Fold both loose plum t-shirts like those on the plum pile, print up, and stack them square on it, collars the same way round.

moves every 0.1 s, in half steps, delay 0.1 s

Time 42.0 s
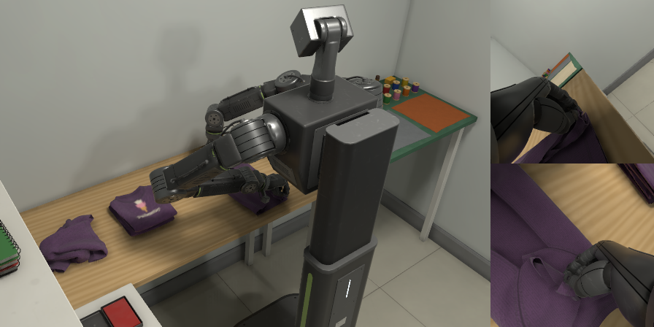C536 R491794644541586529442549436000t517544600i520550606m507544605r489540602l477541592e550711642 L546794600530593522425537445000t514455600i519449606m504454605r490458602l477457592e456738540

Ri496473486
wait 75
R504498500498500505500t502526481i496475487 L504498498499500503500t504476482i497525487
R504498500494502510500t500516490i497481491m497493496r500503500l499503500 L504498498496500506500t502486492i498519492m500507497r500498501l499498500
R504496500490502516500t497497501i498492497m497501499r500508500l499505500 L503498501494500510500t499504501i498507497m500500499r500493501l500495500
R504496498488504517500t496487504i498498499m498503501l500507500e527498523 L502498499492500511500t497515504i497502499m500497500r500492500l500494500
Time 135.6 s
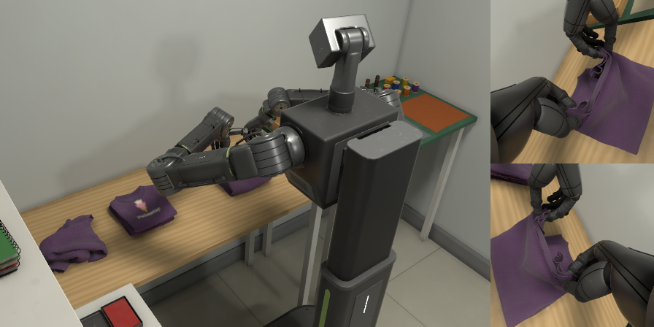C536 R519765636512599491408515536001t513536602i518549605m503549604r489545602l476547592e612722642 L494765617506599486506486401000t513462602i518451605m503450605r490454602l476453592e458722532

R461546552487502486500 L463548552484498490500
R466550548487502486500 L464550549485498492500
R468552544488502488500 L466554545485498492500
R470554544488502488500 L468554544485498492500
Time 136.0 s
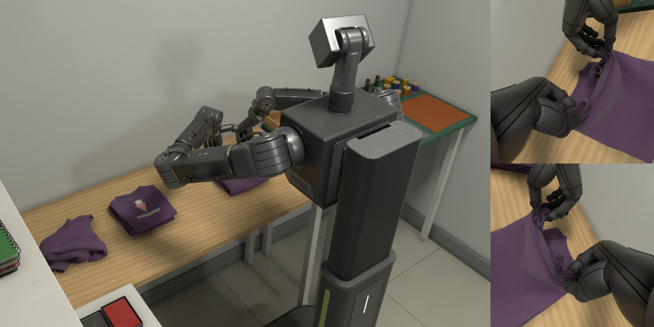C536 R513773644520596482410525535001t513536602i518549604m503549604r489545602l476547592e602723641 L488773626511596476506475403000t513462602i518451605m503450605r490454602l476453592e462723540

R469554542488502490500 L469554542487498491500
R471552541488502490500 L470552539487498491500
R475550539487504491500 L473552536487496491500
R477550536487504491500 L476550534488496490500
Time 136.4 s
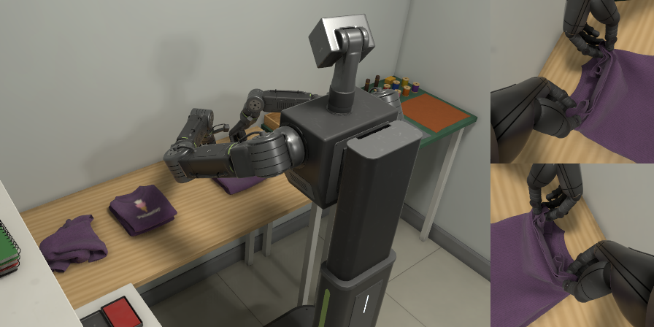C536 R508781651525593475412533534001t513536602i518549604m503549604r489545602l476547592e592724639 L483781632517593468505467406000t513462602i518451605m503450605r490454602l476453592e467724549

R480548532485504492500 L477550531489496487500
R483548528484504494500 L480548528491496486500
R487544524486506498500 L485544523494494487500
R494530514 L493530512497496490500
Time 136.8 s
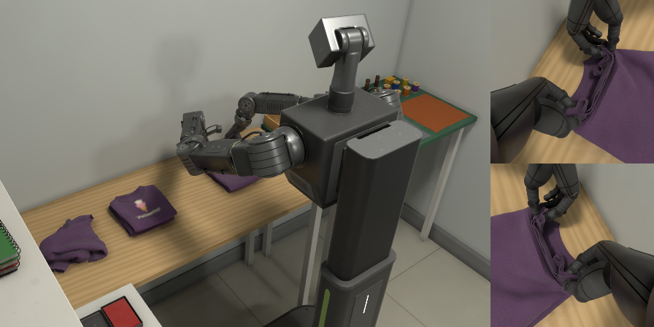C536 R505789656528589465414540532001t513535602i518549604m503549604r489545602l476547592e581725634 L479789638525589463504460408000t513462602i518451605m503450605r490454602l476453592e475725558

hold
hold
R501500497500500500500
hold
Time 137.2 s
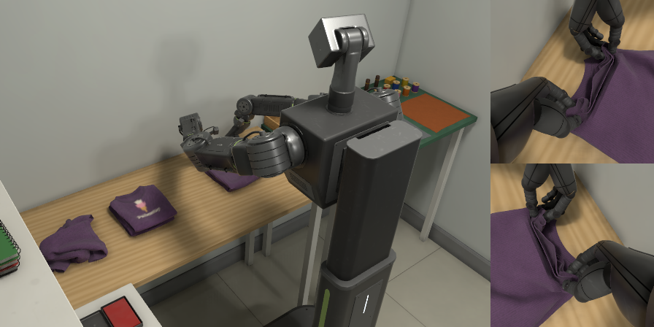C536 R504792657528588462414540532001t513535602i518549604m503549604r489545602l476547592e575725631 L479792639528588462504460409000t513462602i518451605m503450605r490454602l476453592e480724563

hold
hold
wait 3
R505496496 L502498495
L504496494
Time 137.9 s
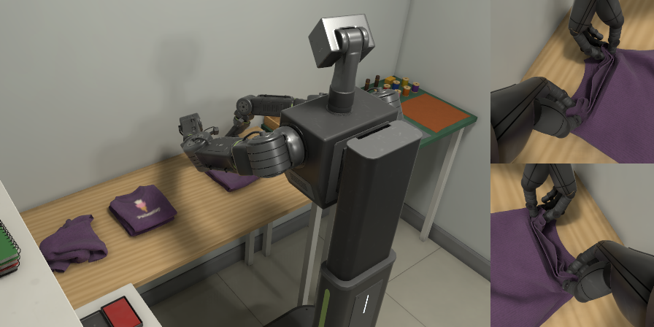C536 R504792657528588462415541532001t513535602i518549604m503549604r489545602l476547592e575725631 L479792639528588462504460409000t513462602i518451605m503450605r490454602l476453592e480724563

hold
hold
hold
hold
